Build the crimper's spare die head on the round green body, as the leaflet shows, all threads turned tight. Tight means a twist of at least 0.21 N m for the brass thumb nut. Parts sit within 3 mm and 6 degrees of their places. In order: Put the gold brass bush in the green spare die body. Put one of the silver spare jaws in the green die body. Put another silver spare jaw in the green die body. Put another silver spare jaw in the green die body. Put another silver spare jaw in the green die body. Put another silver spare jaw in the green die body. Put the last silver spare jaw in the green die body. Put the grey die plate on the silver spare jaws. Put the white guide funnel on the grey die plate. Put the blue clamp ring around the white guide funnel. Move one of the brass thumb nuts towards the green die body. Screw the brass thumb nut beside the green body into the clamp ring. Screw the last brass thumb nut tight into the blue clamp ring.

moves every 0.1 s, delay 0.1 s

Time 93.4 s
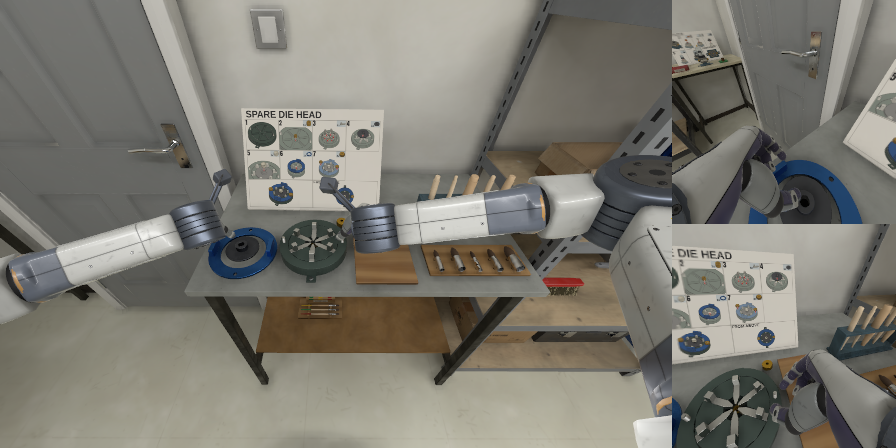C543 R508610356458585533562500579012t516528624i515566625m506544574r490541566l479540559e592552307 L428617362518585549594500465028t515483624i515423626m506456574r490460566l479460559e376575281 E500543

R548502511502535501500 L514516499
R542501511502527500500 L508509499
R534501509502520500500
R520501505501511500500
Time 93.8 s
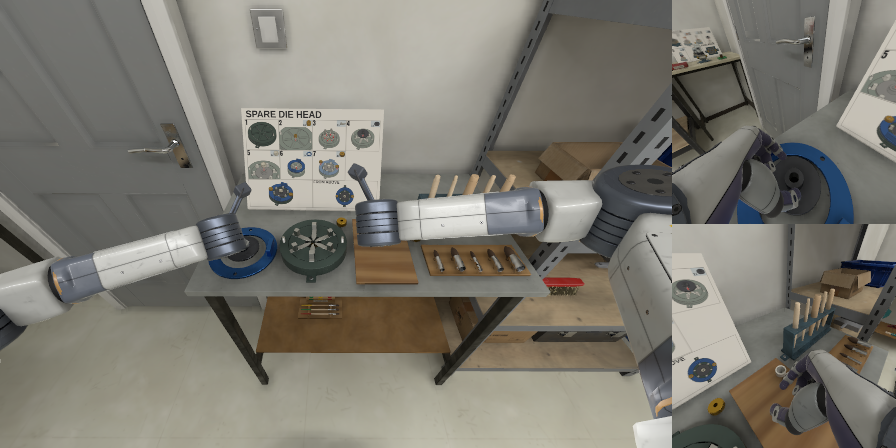C543 R527610361476582551591500542012t516528624i515566625m506543574r490541566l479539560e593554306 L434624361518586547594500465028t515483624i515423626m506456574r490460566l479460559e380579285 E500543

hold
hold
R500500500
hold
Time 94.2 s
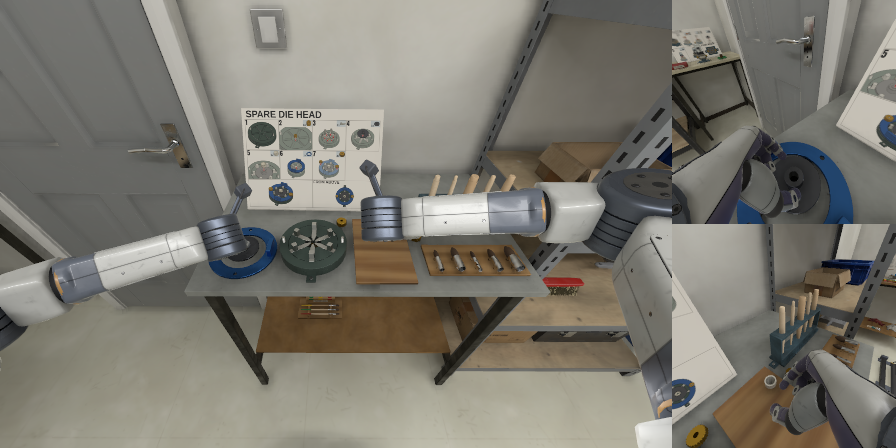C543 R532610362481582554594500533012t516528624i515566625m506543574r490541566l479539560e594555306 L434624361518586547594500465028t515483624i515423626m506456574r490460566l479460559e380579285 E500543

L501502502
L503506506499500500500
L503510507
L502513504
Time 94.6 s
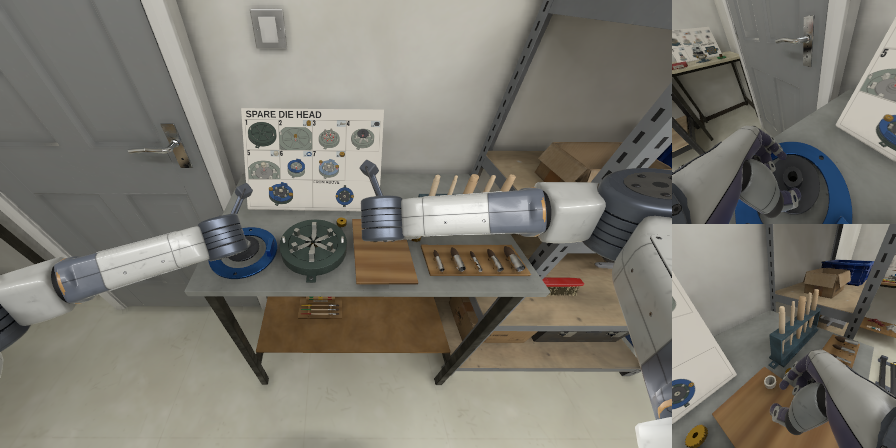C543 R533610362481582554594500533012t516528624i515566625m506543574r490541566l479539560e594555306 L435625362518586547594500465028t515483624i515423626m506456574r490460566l479460559e381579286 E500543

L500512501e501501501
L500509499
L500504500
hold
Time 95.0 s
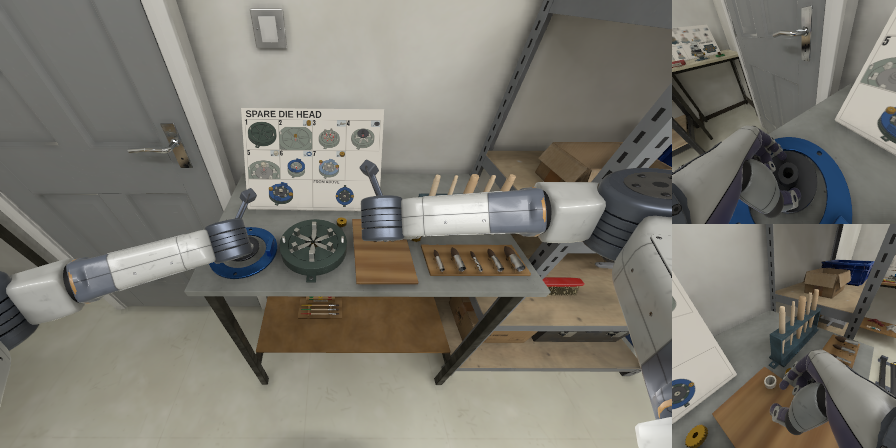C543 R533610362481582554594500533012t516528624i515566625m506543574r490541566l479539560e594555306 L435629363518587547594500465028t515483624i515423626m506456574r490460566l479460559e382580286 E500543

hold
Lt500494500i500506500
hold
Li500506500
